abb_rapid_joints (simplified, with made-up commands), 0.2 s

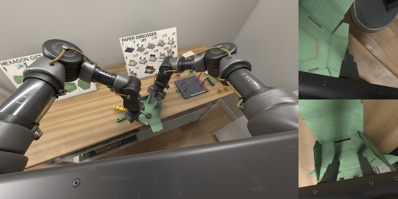R joints 78 14 -116 72 -49 26 20, 490 -75 17, -33 38 -86, -75 -66 0, 44. L joints 86 -2 -124 102 -58 -10 54, 392 32 25, -1 1 -100, -67 75 1, 0. Torso joints 856. Base. Camera 116 -8 678, 53 -7 -85, -14 -99 0
T_ROB_R: MoveAbsJ [78.1,14.4,-115.5,71.9,-49.5,26.2,20.0], v10, fine, tool0;
T_ROB_R: g_MoveTo 43.6;
T_ROB_L: MoveAbsJ [85.9,-2.4,-123.9,102.2,-58.1,-10.3,54.5], v10, fine, tool0;
T_ROB_L: g_MoveTo 0.0;
Set_torso [856.1];
Set_base [0.0,0.0,0.0];

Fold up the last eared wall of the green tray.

T_ROB_R: MoveAbsJ [77.5,14.1,-115.8,71.1,-49.1,26.2,19.5], v20, fine, tool0;
T_ROB_L: MoveAbsJ [87.8,-3.0,-122.1,101.2,-58.9,-8.0,54.4], v150, fine, tool0;
Set_base [0.2,0.0,0.0];
